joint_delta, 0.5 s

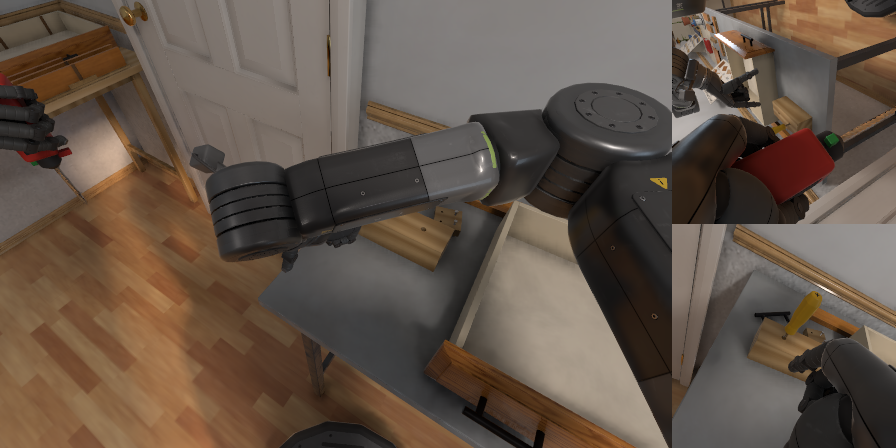R joints 96 -1 -92 109 -117 114 -36, 381 67 190, 12 11 -99, 80 -60 3, 72, tips 15 -12 123, 15 106 124, 7 44 74, -10 40 66, -22 39 60. L joints 95 80 -77 72 -42 92 28, 463 465 313, 74 -37 -56, 57 78 24, 15, tips 21 -32 123, 24 -74 126, 5 -49 112, -10 -37 102, -21 -40 100. Torso joints 296. Base. Head 5 48. Camera 89 11 582, 64 6 -77, 9 -100 0

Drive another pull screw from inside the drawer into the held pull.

R500501500501500500500499t500500500i500500500m500500499r500500500l500500500 L501499500501498501503486t498476491i499511499m500506495r500506493l501501499 B518472655
